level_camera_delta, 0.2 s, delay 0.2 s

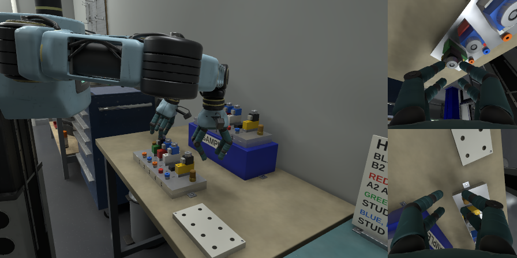R 58 297 715, 0 100 0, -99 0 -17, 32, tips 19 -24 131, 19 24 131, -19 24 131, -19 -23 131. L -126 318 967, -35 93 12, -32 0 -95, 24, tips 19 20 131, 19 -20 131, -19 -19 131, -19 19 131. Base. Camera 1288, 1 30 95, 100 -2 0

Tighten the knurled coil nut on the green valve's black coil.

R500500500500500500499t500500500i500500500m500500499r500500499 L502500486500379500500t500500500i500500500m500499500r500501500 B500500500
